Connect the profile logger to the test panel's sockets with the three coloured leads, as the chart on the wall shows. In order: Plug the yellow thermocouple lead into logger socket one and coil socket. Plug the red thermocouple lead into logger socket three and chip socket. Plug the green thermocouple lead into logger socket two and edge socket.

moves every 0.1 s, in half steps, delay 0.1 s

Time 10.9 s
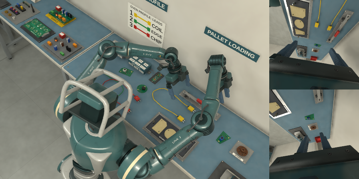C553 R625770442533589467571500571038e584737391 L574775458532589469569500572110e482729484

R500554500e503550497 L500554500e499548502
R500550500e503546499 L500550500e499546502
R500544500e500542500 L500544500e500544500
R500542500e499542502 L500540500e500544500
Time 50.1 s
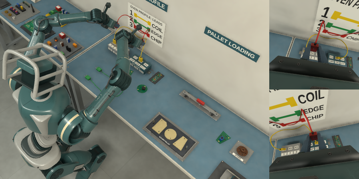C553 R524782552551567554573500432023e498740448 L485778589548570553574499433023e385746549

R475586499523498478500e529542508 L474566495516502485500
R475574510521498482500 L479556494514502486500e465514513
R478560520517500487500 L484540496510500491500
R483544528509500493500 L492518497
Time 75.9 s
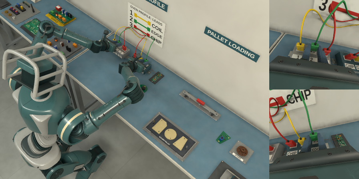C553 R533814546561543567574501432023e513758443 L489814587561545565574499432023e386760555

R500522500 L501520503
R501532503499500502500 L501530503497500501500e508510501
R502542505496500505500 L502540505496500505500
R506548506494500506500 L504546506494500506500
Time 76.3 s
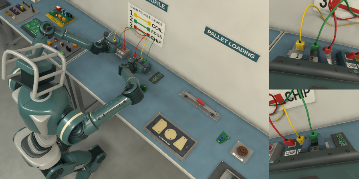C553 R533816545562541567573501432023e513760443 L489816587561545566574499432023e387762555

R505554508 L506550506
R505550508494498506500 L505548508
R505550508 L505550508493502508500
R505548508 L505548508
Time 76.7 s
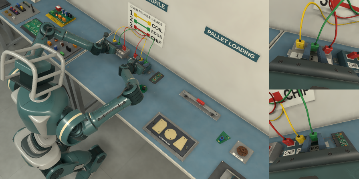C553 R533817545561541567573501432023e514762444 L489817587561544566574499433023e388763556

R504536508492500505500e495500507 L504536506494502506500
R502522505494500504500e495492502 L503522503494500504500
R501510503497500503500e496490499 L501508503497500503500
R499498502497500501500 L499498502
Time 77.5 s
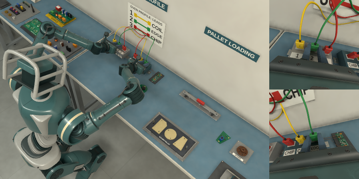C553 R533817545561543567573501432023e513760443 L489817587560546565574499432023e387762556

R499504502 L499502502500500500500
hold
hold
R499504502500500500514 L499502502500500500514
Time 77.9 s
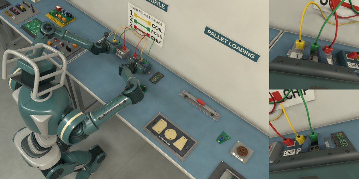C553 R533817545561543567573501432023e513760443 L489817587561546565574499432023e387762556

hold
hold
L501502498
R499500497 L499500496
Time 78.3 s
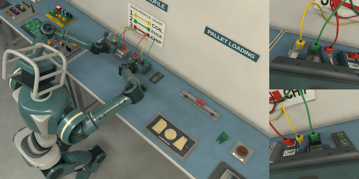C553 R533818546561543567573501432037e513760444 L488817587560546565574499432037e387762556

R490494488 L490494486e492486497
R476482472 L475482474
R462470452499500502500 L458468457
R452460438497500501500e504456455 L443458447499500502500e449464499
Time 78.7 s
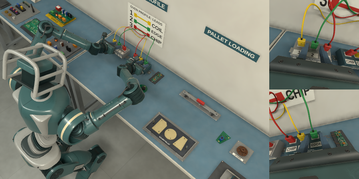C553 R529815542561543567573501432037e514758442 L485815583561546565573499432037e385760555

R452454427494500504500e499448444 L433452444496500505500e441452493
R455448418494500506500e499446434 L424448447493500508500e429452489
R458446412491500507500e496448424 L419446449490500509500e420458486
R459446415490502509500e494454423 L418444451490500509500e419462483
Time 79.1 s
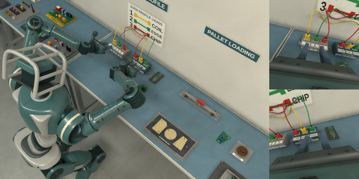C553 R519805526559547566574501432037e514749430 L470804572559550563573500432037e372751555

R466456430491502507500e492466433 L432454458491500507500e434472482
R476468449494500506500e493476450 L451468470494500506500e452482487
R489484472 L473486486e476490491
R497494490 Le492496497
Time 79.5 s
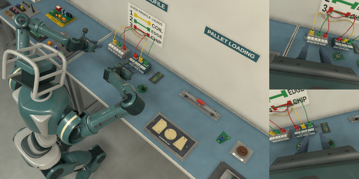C553 R513796513557553563574501433037e513741416 L458796564557556560573499432037e358746551

hold
hold
hold
hold
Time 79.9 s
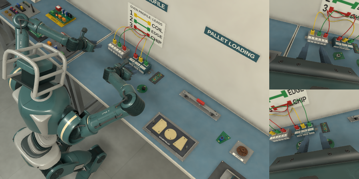C553 R513796513557553563574501432037e512741415 L457795564557556560573499432037e357745551

hold
hold
hold
hold
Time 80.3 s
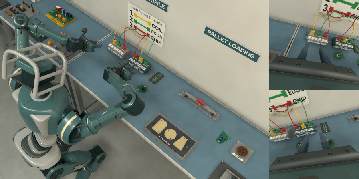C553 R513796513557553563574501432037e512741415 L457796564557556560573499432037e357745551

hold
hold
hold
hold
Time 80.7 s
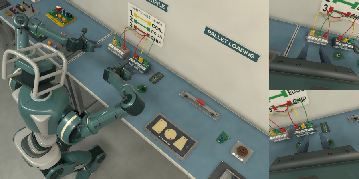C553 R513796513557553563574501432037e512741415 L457796564557556560573499432037e357745551

done
